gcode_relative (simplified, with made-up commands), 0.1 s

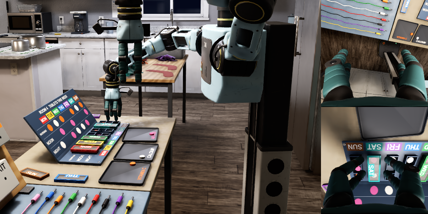R 470 -400 76, 0 0 -100, 17 99 0, 43, tips 19 -30 131, 19 29 131, -19 29 131, -19 -29 131. L 359 313 399, 0 0 -100, 0 -100 0, 112, tips 19 66 131, 19 -66 131, -19 -66 131, -19 66 131. Base. Camera 324 1277 572, -4 -96 -26, -100 4 -1

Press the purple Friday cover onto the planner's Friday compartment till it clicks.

T1 G91 G1 X0.0 Y0.0 Z0.0 A0.0 B0.0 C0.0 S43.2
T2 G91 G1 X-0.2 Y0.4 Z0.0
M100 (base) -5.9 -10.1 1.3
